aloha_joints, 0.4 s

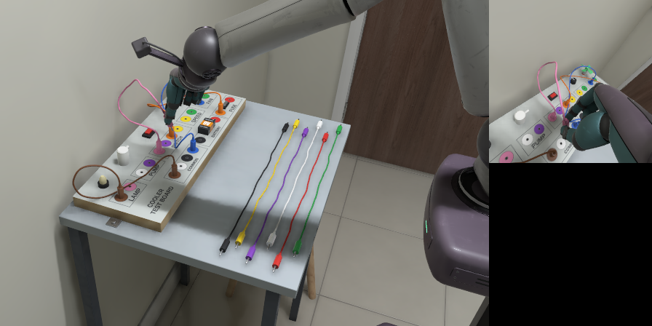R joints -18 38 -12 85 -41 41 110, 673 7 976, 26 10 -96, 38 -92 1, 1, tips 15 36 124, 16 59 125, 7 45 64, -10 43 57, -22 41 52. Torso joints 670. Base. Camera 288 787 1534, 22 -76 -61, -94 -32 7
[-0.314, 0.672, -0.214, 1.484, -0.712, 0.719, 1.927, 0.01, 0.015, 0.036, 0.124, 0.016, 0.059, 0.125, 0.007, 0.045, 0.064, -0.010, 0.043, 0.057, -0.022, 0.041, 0.052, 0.670, 0.000, 0.000, 0.000]

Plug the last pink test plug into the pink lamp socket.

[-0.581, 0.891, -0.396, 1.438, -0.854, 0.563, 2.584, 0.00, 0.016, 0.042, 0.122, 0.016, 0.053, 0.124, 0.007, 0.045, 0.064, -0.010, 0.043, 0.057, -0.021, 0.041, 0.053, 0.670, 0.000, 0.000, 0.000]
